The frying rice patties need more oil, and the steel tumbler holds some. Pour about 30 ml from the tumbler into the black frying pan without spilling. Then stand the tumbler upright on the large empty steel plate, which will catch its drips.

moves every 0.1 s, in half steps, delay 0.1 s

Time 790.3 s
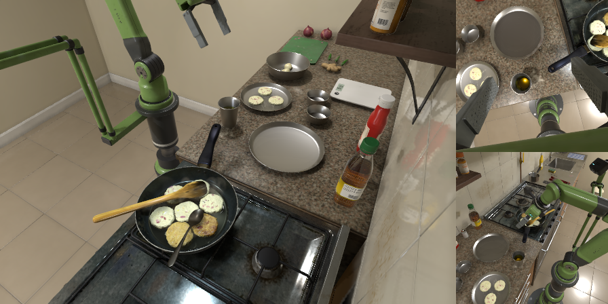C544 R490577443544585469448496414104

hold
R502506502500496500500
R504514503500488500500
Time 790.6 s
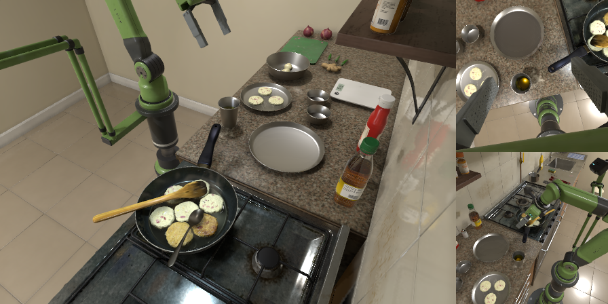C544 R490577443544585470449496414104

R505526505500480500500
R509536510502470498500
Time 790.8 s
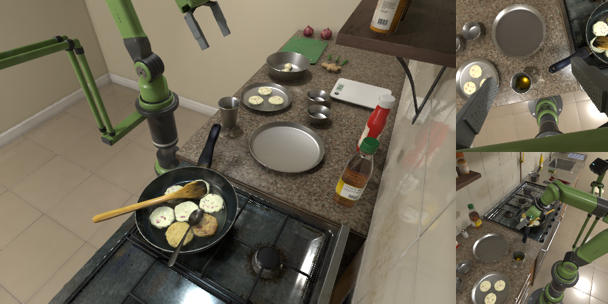C544 R490579443545585472453496412104

R510542512502464498500
R510544512500462498500
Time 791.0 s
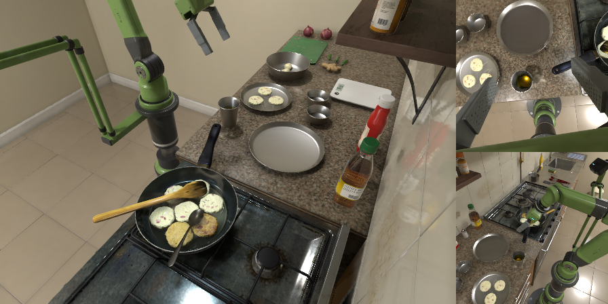C544 R491583444548585478464497407104

R510546514500460498500
R510548514502460498500
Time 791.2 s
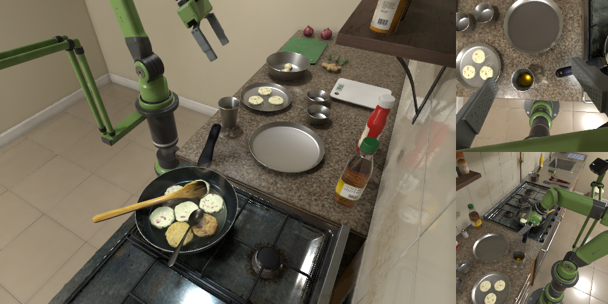C544 R492587446552584485477497403104

R510546514502460498500
R510546514502460498500
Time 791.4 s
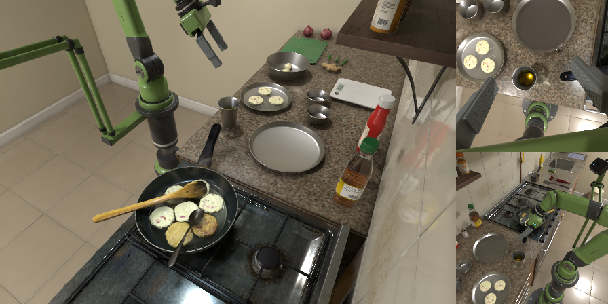C544 R493592447554584493491498400104

R508548513500460498500
R508548513500460498500
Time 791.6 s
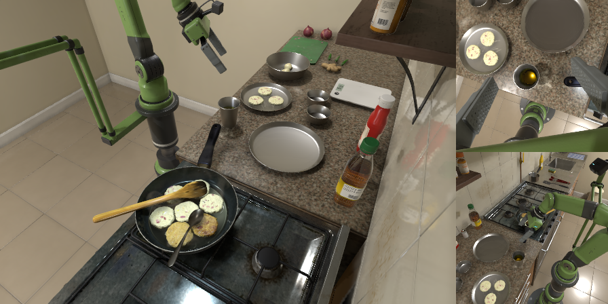C544 R494597449555584502505499400104

R508548513500460498500
R506546513502460498500
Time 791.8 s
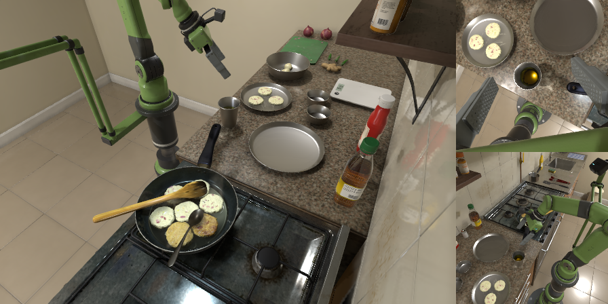C544 R495602450554583510519499402104

R506548513502460498500
R504548513502460498500
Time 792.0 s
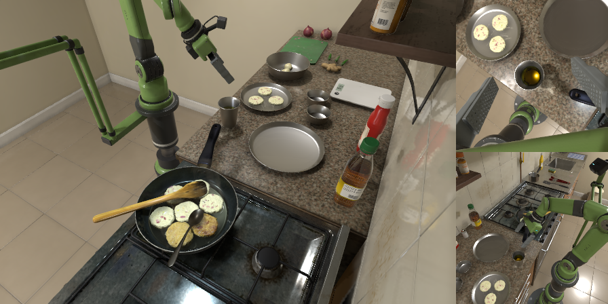C544 R496607451553583518533500406104

R504548513500460498500
R504548513500460498500
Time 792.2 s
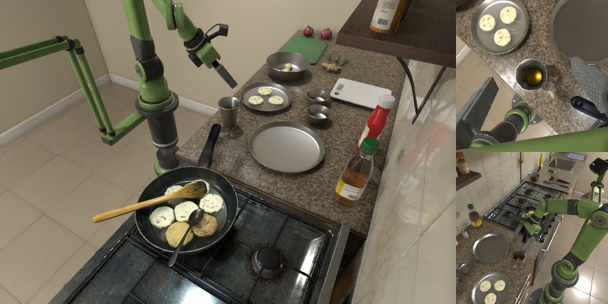C544 R496612453550582526546500411104

R502550512502460498500
R502550512502460498500
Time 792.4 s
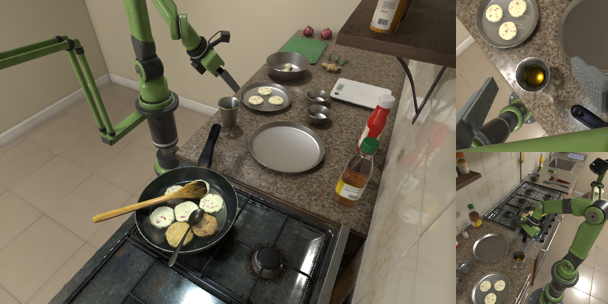C544 R496617454547582533558500419104

R500546510500462498500
R501542508500466498500
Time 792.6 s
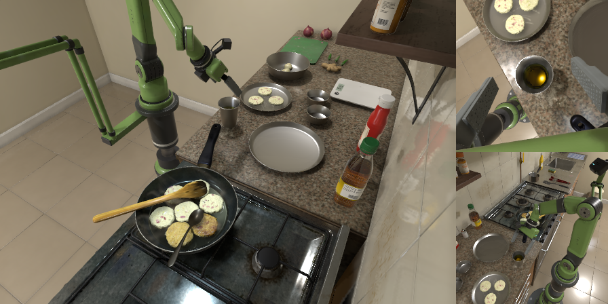C544 R497622455542581540569500428104

R501536506500472500500
R499526504500480500500
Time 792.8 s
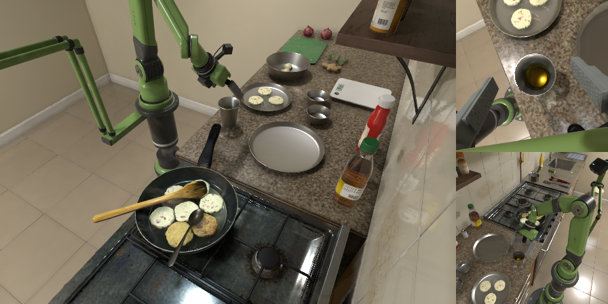C544 R497626456538581545577500436104

R500516502500488500500
hold
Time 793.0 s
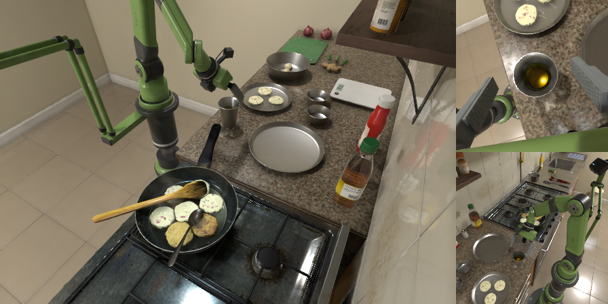C544 R497629457535581547581500441104

hold
R500500500500500500500
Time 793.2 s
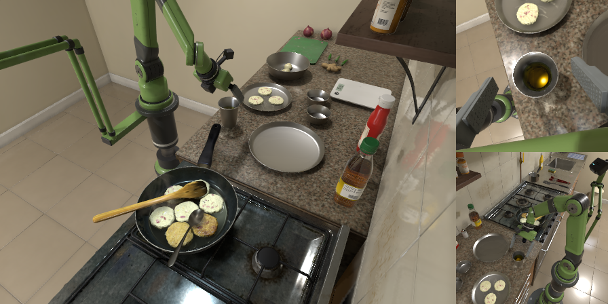C544 R497629457534581548582500442104

R502510502
R504524503
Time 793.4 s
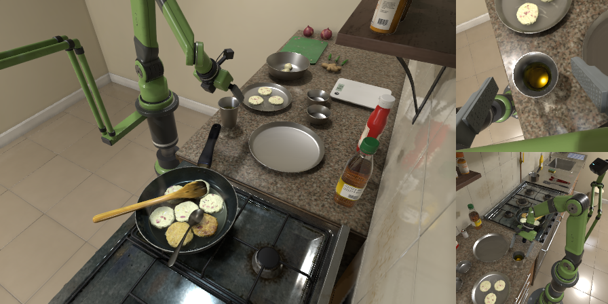C544 R497629457534581548582500442104

R505544505
R507560507
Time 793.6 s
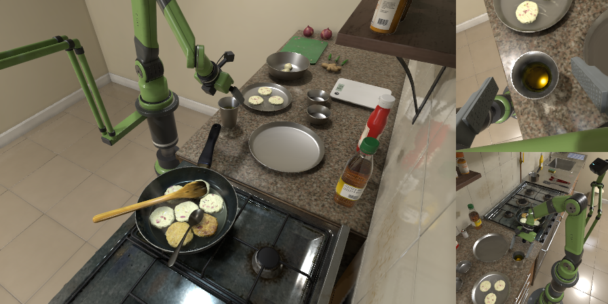C544 R497632457534581548582500442104

R508568512
R508566512
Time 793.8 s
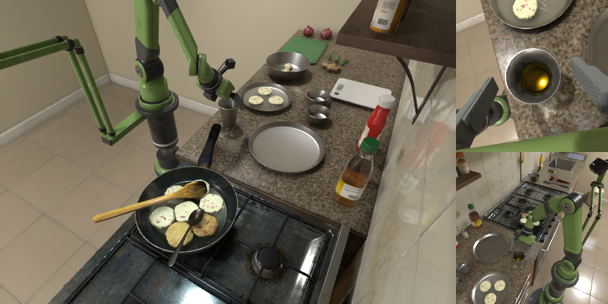C544 R498639458534581548582500442104

R507558509
R505548507
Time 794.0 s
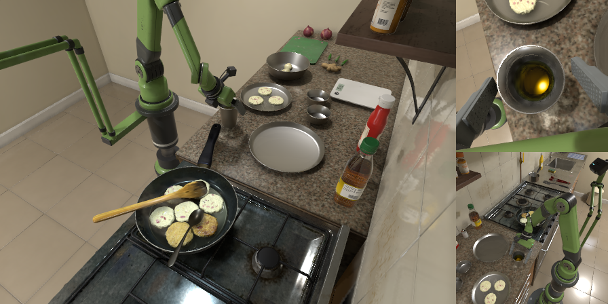C544 R499646459534581548582500442104

R503536505
R502526502
